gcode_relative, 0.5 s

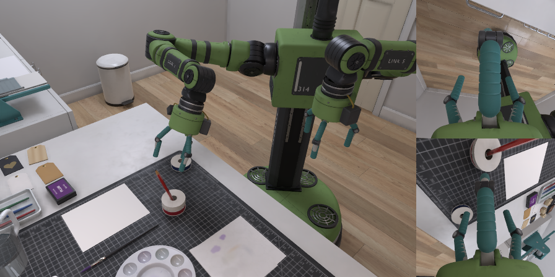R 444 -420 839, 34 -29 -89, 82 -37 43, 85. L 455 -49 925, 0 0 -100, 0 -100 0, 102. Camera 1087 -265 1407, -79 -8 -60, -9 100 -1

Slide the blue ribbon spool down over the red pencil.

T1 G91 G1 X-63.0 Y4.6 Z-14.3 A9.8 B7.7 C-0.9 S85.3
